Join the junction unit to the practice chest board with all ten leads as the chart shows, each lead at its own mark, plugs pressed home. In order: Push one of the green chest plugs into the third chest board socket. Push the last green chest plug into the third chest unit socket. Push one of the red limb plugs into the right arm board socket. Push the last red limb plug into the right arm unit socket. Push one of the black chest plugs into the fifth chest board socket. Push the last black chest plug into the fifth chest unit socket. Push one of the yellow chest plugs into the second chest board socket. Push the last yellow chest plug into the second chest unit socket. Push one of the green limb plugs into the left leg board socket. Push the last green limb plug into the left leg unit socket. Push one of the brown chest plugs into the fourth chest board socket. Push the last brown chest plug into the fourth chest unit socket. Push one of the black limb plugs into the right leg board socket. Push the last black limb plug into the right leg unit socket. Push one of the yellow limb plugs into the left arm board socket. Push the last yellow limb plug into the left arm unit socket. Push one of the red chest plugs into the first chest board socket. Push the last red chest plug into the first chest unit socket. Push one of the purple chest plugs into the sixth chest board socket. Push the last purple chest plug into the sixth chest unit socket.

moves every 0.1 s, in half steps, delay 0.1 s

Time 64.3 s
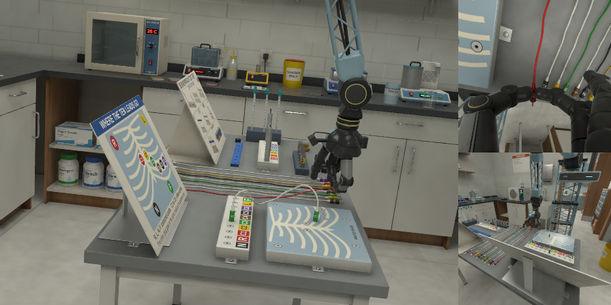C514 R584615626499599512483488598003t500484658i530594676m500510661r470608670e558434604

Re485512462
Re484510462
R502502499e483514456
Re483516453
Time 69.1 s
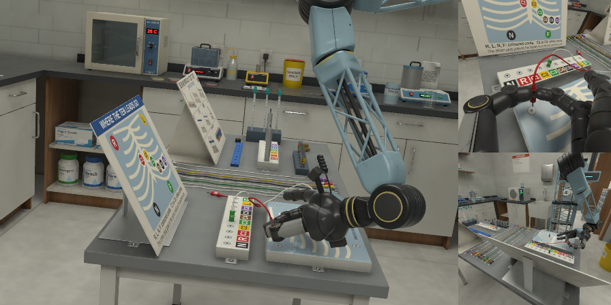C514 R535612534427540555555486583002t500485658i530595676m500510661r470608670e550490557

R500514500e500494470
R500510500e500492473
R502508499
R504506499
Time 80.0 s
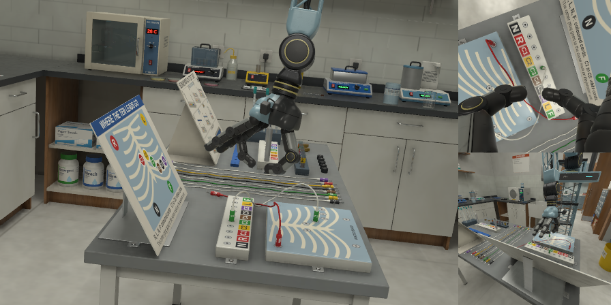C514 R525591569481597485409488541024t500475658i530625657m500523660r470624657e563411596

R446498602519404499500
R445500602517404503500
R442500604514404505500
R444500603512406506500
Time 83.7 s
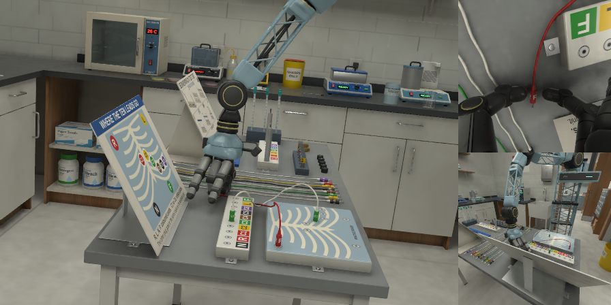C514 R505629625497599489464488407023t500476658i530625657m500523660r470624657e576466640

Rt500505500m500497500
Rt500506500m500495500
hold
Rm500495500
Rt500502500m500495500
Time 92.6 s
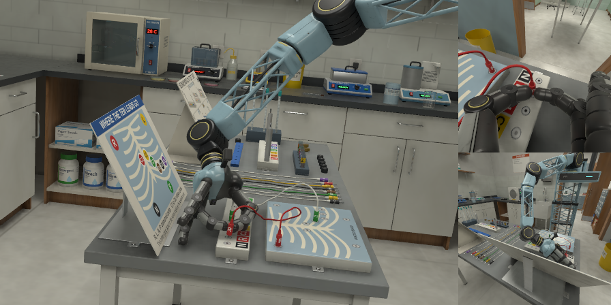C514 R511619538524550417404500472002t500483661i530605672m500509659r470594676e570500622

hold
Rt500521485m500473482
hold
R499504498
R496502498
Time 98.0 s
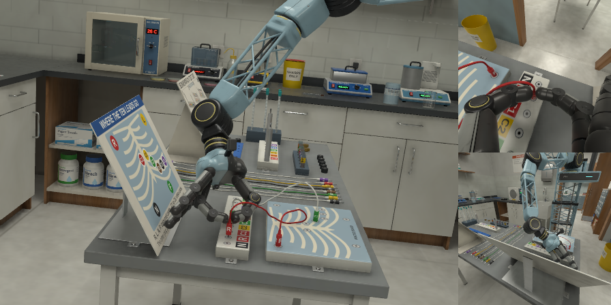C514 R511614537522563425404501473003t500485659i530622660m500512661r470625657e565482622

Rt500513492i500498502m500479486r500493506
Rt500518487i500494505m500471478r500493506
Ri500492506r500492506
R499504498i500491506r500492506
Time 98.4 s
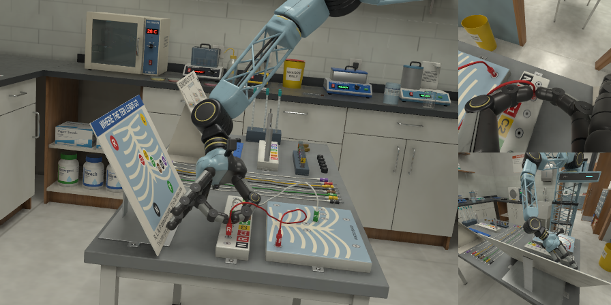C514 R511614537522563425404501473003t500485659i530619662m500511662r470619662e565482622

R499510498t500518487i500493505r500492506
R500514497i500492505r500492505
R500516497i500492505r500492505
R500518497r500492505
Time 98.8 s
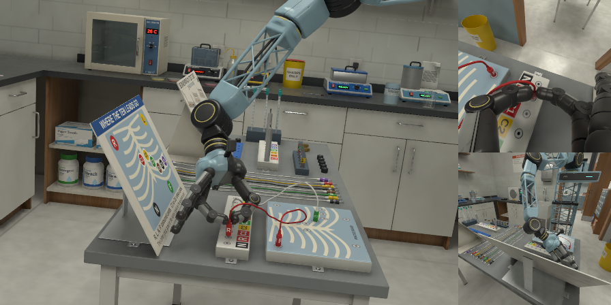C514 R511614537522563425404501473003t500486659i530609669m500512662r470610668e565483622

Ri500494503r500492505
R500514500
R501512502i500496502r500496502
R500512503i500496502
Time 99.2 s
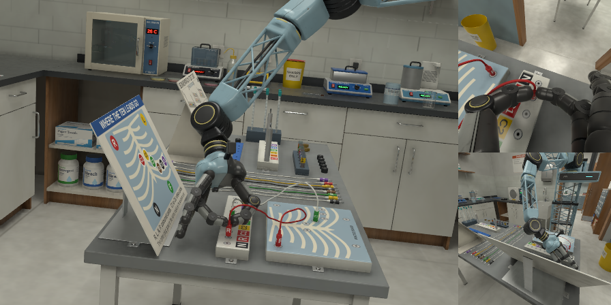C514 R511615537522563425404501473003t500485659i530601674m500512661r470601674e565484621

R500510503
Ri500497501r500498501
hold
Ri500497501
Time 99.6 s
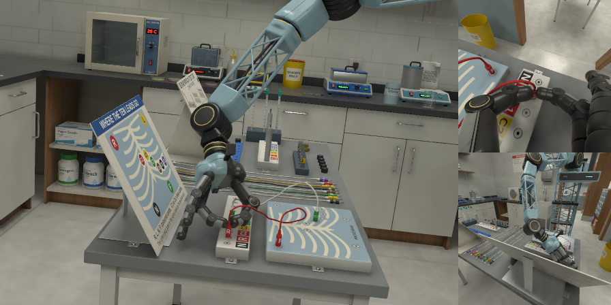C514 R511616537522563425404501473003t500485659i530597676m500512661r470599675e565485621

hold
Ri500499500m500471479
R500498500t500513491i500508496m500478485r500506496
R500490503t500502497i500520489m500494494r500519488
R499472508t500495498i500520489m500506498r500520487
R494456519t500494499i500519487m500508499r500518487
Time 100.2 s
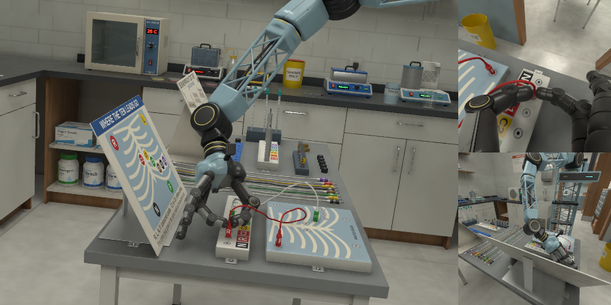C514 R511616537522563425404501473003t500485659i530603672m500511661r470604672e565484622

R489452540t500494500i500514489m500509501r500512490
R485462553m500504501
R485474551t500499500
R489484535
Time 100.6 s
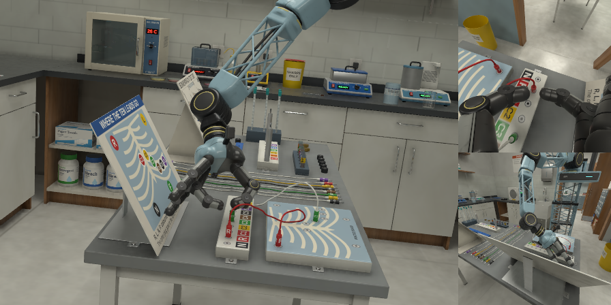C514 R509608544521563425404501473016t500480658i530623658m500519660r470623658e567477626

R496494515
hold
hold
hold
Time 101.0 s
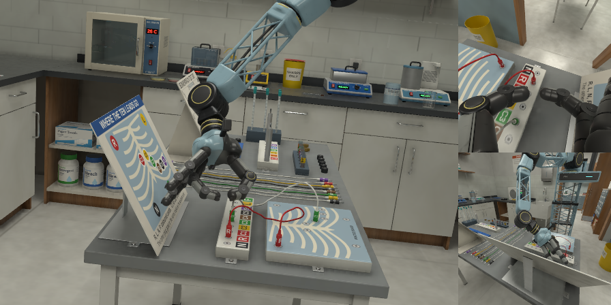C514 R508605549522563425404501473016t500479658i530625657m500519660r470624657e567476627

hold
R505494504503504500500t500497500m500503500
R511484512504508502500t500496500m500504500
R523470525508516504500
R536458536514526505500
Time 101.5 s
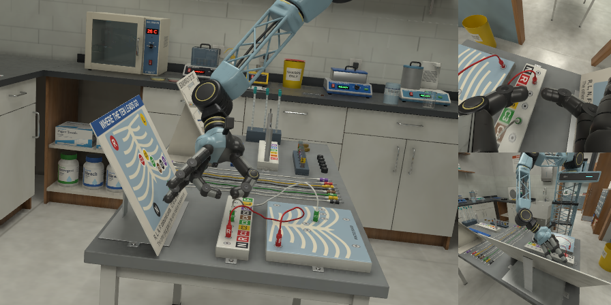C514 R509604550519564426403501477021t500477658i530625657m500521660r470624657e568473629

R549450546519534506500
R557448555521540505500
R568456566524546502500
R578470577528552502500
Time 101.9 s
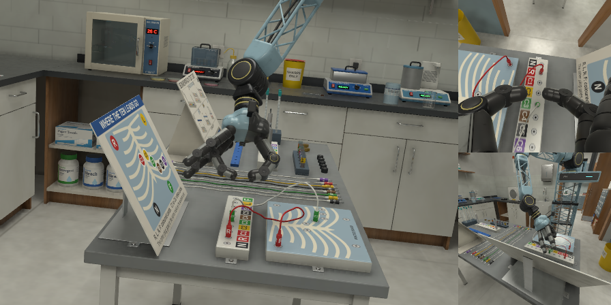C514 R518594560498574433400499502024t500476658i530625657m500523660r470624657e578453642

R587484585532558499500
R593494590534562495500
R595500596533562491500
R595504596531562488500
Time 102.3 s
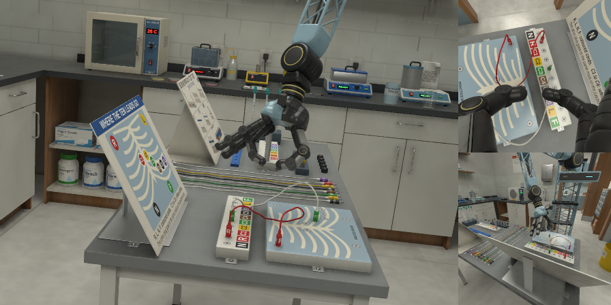C514 R536591578476587456409496541024t500476658i530625657m500523660r470624657e591432650

R594508598529562486500
R594510598529560482500
R592512599526560478500
R589514598524558475500
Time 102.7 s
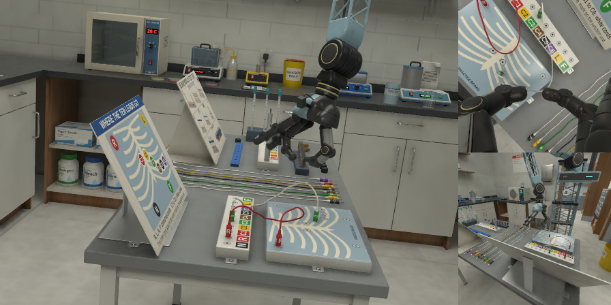C514 R555593599473595486434493575024t500476658i530625657m500523660r470624657e595421650

R589520598521556475500
R586526598517554475500
R580540590513548478500
R565562579510538480500
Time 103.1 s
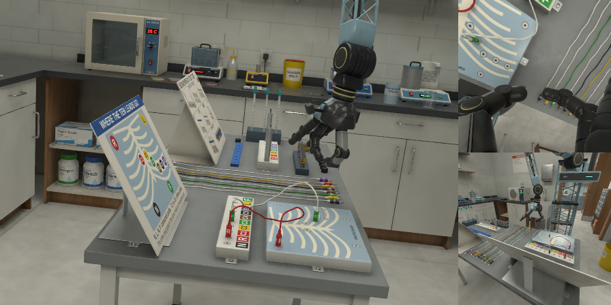C514 R574597619487599506466490594024t500476658i530625657m500523660r470624657e593416646

R549578561508528484500e473568507
R531578542505518489500
R522562526504510495500
R512542516503504498500
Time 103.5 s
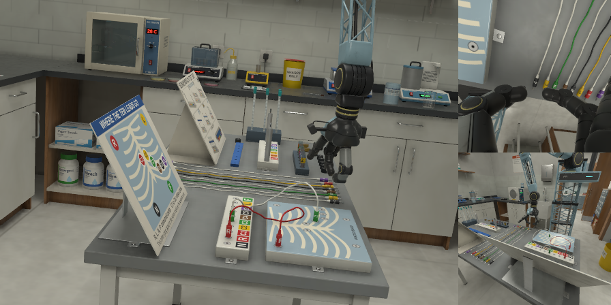C514 R584610631498599511483489598024t500476658i530625657m500523660r470624657e591427648

R506526505
R501512502502500499500
hold
hold
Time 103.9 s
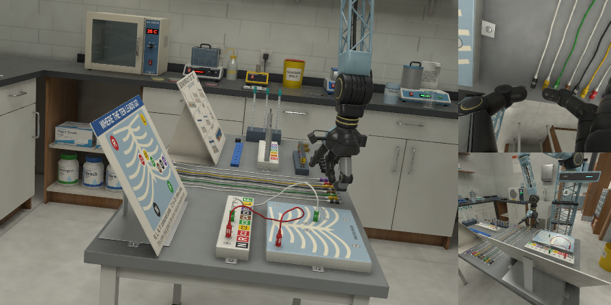C514 R585615632499599513484487598024t500476658i530625657m500523660r470624657e590433650

hold
R500510500
R500520500500498500500
R499538498500496500500
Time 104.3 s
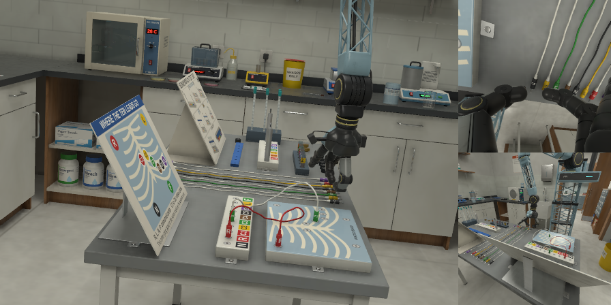C514 R585616632499599513484487598024t500476658i530625657m500523660r470624657e589433649

R499548498500496500500
R500548500
R500536500500498500500
R500524500
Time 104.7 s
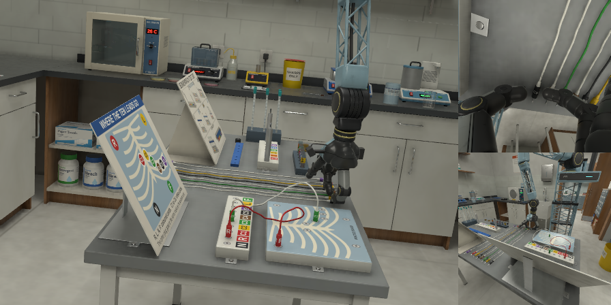C514 R585625632499599513481487597024t500476658i530625657m500523660r470624657e588442650

R500516497
R499508496
R500504490
R499502486
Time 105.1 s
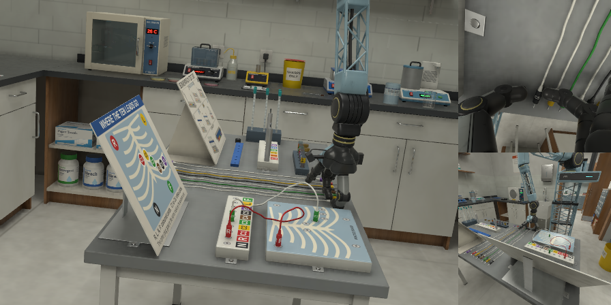C514 R585628632499599512481487597024t500476657i530625657m500523660r470624657e588446651

R499500486
Rt500499501
hold
R500502507
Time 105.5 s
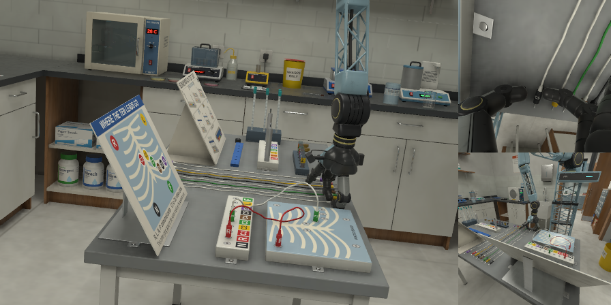C514 R585628630499599513481487597024t500476657i530625657m500523660r470624657e587447650

R501504512
R501504512t500499501
hold
hold
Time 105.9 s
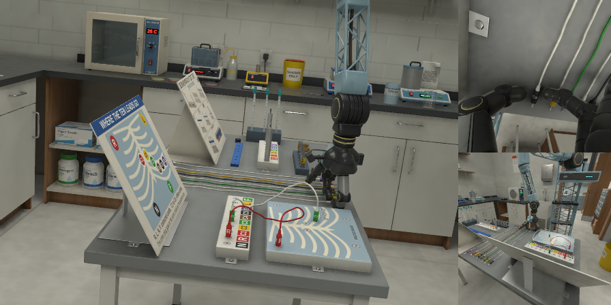C514 R585628631499599512481488597024t500476657i530625657m500523660r470624657e587446651

hold
R500504507t500503501m500496500
R500504510t500504501m500495500
R500502510t500504501m500495500
R500502510t500503501m500495500
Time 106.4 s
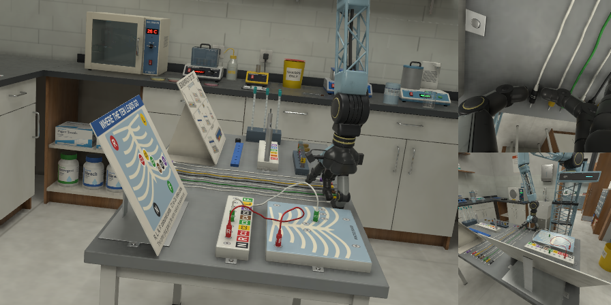C514 R585628632499599512481488597017t500478657i530625657m500519660r470624657e588446651

Rt500503501m500495500
Rm500495500
Rt500503501m500495500
Rt500503500m500495500
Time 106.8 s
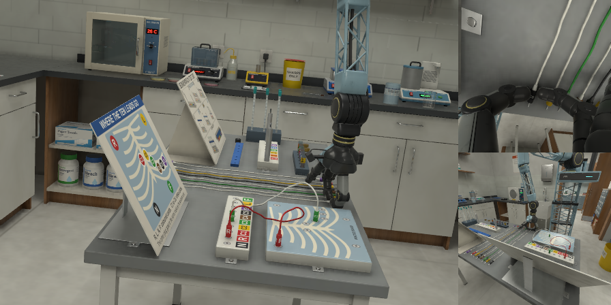C514 R585628633499599512481488597009t500482658i530625657m500514660r470624657e588446651

Rt500499500m500499499
Rt500501499i500498501m500495497r500499501
Rt500503499i500497502m500494497r500498502
Rt500503499i500496504r500498503
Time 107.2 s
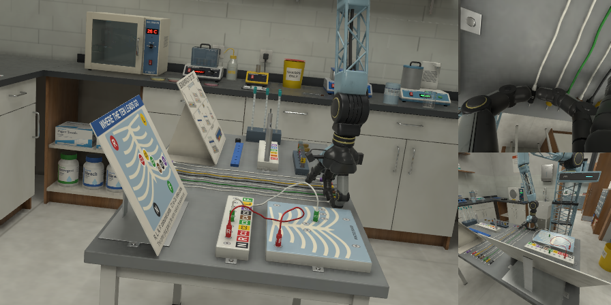C514 R585628633499599512481488597006t500482657i530623658m500512660r470624657e588446651

R500498500i500496504r500497503
R500492500i500496504r500495504
R500482500i500498502m500496498r500495504
R500472500t500504498i500500499m500495498r500496503
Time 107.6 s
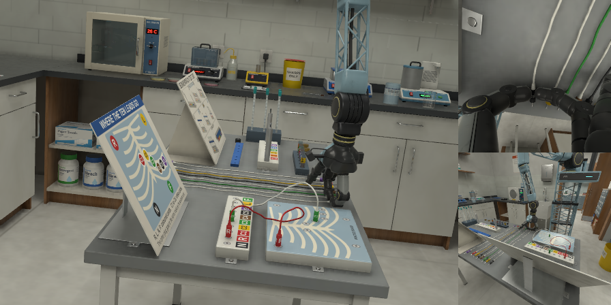C514 R585627633499599512481488597004t500483658i530619662m500510660r470620661e588446651

R500456500i500501499r500497503e509456499
R500448500t500505498i500500499m500494497r500497502e508446494
R498450501i500502499m500493496r500497502
R500460500t500506497m500492496
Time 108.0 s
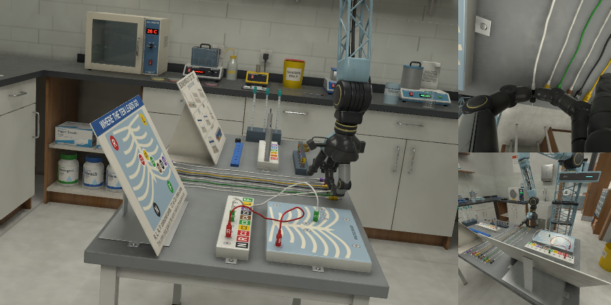C514 R585618633498599513481487597004t500483658i530616665m500510660r470616664e589438650

R499478498i500502498m500491496r500498501
Rt500507497m500490495r500498502
Rt500507496i500497502m500489494r500497502
R500500500t500508495i500495504m500488493
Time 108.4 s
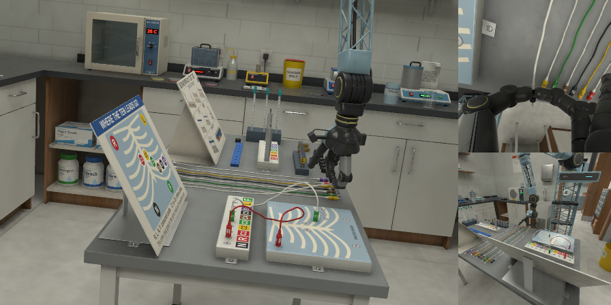C514 R585614633499599513481487597003t500484658i530617663m500510660r470613666e589432649

Rt500509495i500494504m500487493r500497502
hold
Rt500510495i500497502m500486492r500498501
Rt500510494i500497502m500485491r500498501
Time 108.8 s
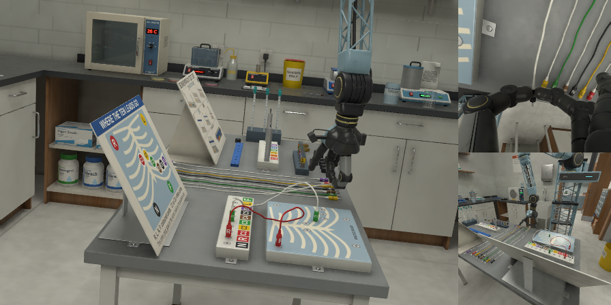C514 R585614633499599513481487597003t500484658i530611667m500510661r470610668e589432649

Re480496480
Rt500511494i500496502m500483490r500498501e463490463
R499500498e457492455
Rt500512493i500497501m500482489r500497502e461494457
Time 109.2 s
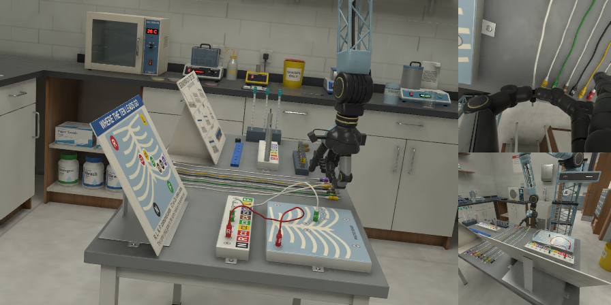C514 R585614633499599512481487597003t500484658i530607670m500510661r470608669e586431645

Re464496457
R502500499t500512492i500498501m500480487r500497502e465494459
Re467500458
Rt500513491i500498502m500479486r500498501e468498459
